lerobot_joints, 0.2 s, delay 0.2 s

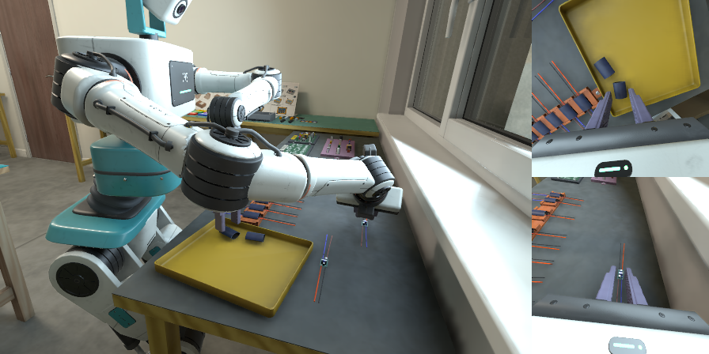R joints 72 37 -86 73 -64 41 -52, 617 -65 41, 28 71 -64, 93 -36 0, 22. L joints 91 -12 -99 97 -90 81 70, 267 -131 39, 0 0 -100, -63 -77 0, 40. Torso joints 280. Base. Camera 349 -743 378, 1 94 -34, 100 1 3
{"right_j1.pos": 72.0, "right_j2.pos": 36.8, "right_j3.pos": -85.8, "right_j4.pos": 73.2, "right_j5.pos": -63.9, "right_j6.pos": 40.7, "right_j7.pos": -52.3, "right_grip.pos": 17, "left_j1.pos": 90.8, "left_j2.pos": -12.5, "left_j3.pos": -98.9, "left_j4.pos": 97.3, "left_j5.pos": -90.3, "left_j6.pos": 80.9, "left_j7.pos": 70.3, "left_grip.pos": 31, "t1.pos": 280.0, "forward.pos": 0.0, "left.pos": 0.0, "turn_left.pos": 0.0}

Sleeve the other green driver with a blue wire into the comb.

{"right_j1.pos": 69.8, "right_j2.pos": 32.7, "right_j3.pos": -84.4, "right_j4.pos": 67.1, "right_j5.pos": -62.4, "right_j6.pos": 42.0, "right_j7.pos": -57.5, "right_grip.pos": 17, "left_j1.pos": 89.2, "left_j2.pos": -12.9, "left_j3.pos": -101.0, "left_j4.pos": 96.5, "left_j5.pos": -92.0, "left_j6.pos": 79.4, "left_j7.pos": 70.3, "left_grip.pos": 31, "t1.pos": 280.0, "forward.pos": 0.0, "left.pos": 0.0, "turn_left.pos": 0.0}
